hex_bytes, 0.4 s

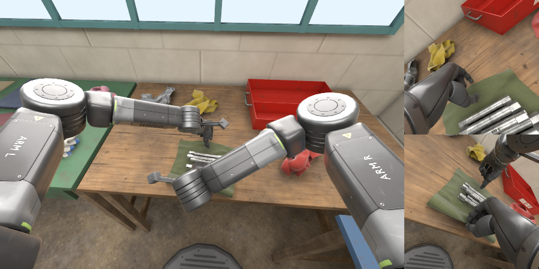R -15 542 248, 0 100 -2, 22 2 98, 2, tips 15 36 124, 21 55 125, 4 53 124, -13 59 122, -28 58 109. L 29 547 440, 15 98 -12, -25 -8 -96, 19, tips 15 -23 124, 15 -70 125, 6 -44 75, -10 -40 66, -21 -39 59. Base. Head 4 46. Camera 1373, 0 75 66, 100 0 0

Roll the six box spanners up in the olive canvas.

8058127C484180B801D3B8007988028008528047FD84F7FB80086A7FE80187080180284D81D8A680881CBC17FB8318008017C7800800800800800800800800800800800800800800800
